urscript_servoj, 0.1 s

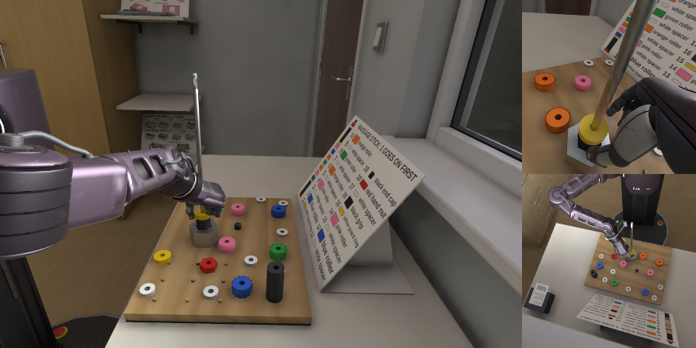R joints 97 52 -113 127 52 -39 81, 437 -47 107, -13 37 -92, 94 34 0, 29, tips 12 11 105, 12 68 106, 5 36 62, -8 34 54, -18 33 47. Torso joints 537. Base. Camera 450 -653 472, 17 90 -41, 98 -17 2
servoj([1.6960, 0.9041, -1.9695, 2.2151, 0.9144, -0.6741, 1.4190])
rq_move(164)
set_thumb([0.012, 0.011, 0.105])
set_index([0.012, 0.068, 0.106])
set_middle([0.005, 0.036, 0.062])
set_ring([-0.008, 0.034, 0.054])
set_little([-0.018, 0.033, 0.047])
set_torso([0.537])
set_base([0.000, 0.000, 0.0000])

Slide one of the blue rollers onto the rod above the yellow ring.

servoj([1.7156, 0.9990, -1.9744, 2.2122, 0.9499, -0.6736, 1.3956])
rq_move(152)
set_thumb([0.012, 0.008, 0.105])
set_index([0.012, 0.071, 0.106])
set_ring([-0.008, 0.034, 0.055])
set_little([-0.018, 0.033, 0.049])
